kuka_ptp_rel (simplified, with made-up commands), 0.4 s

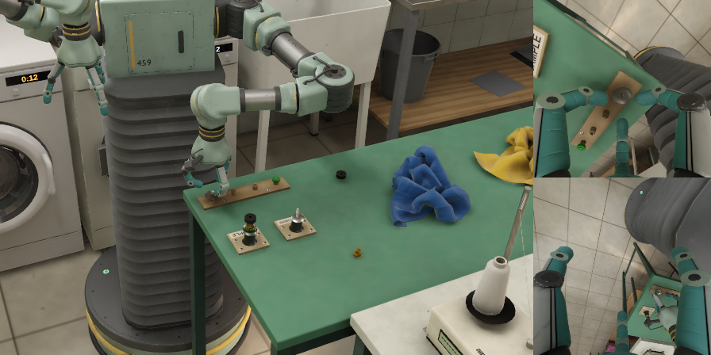R joints 143 47 -110 143 -80 91 148, 262 -194 258, 0 0 -100, 0 100 0, 142, tips 0 -82 147, 71 41 147, -71 41 147. L joints 84 28 -93 124 -133 107 -41, 378 81 44, 0 0 -100, -24 -97 0, 43, tips 0 30 132, 26 -15 132, -26 -15 133. Torso joints 371. Camera 1793 -159 1118, -78 21 -59, 23 97 4

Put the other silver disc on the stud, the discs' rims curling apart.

L: PTP_REL {A1 -0.74, A2 0.00, A3 -0.56, A4 -0.35, A5 -0.74, A6 -0.60, A7 0.03}
L: GRIP(43.6)
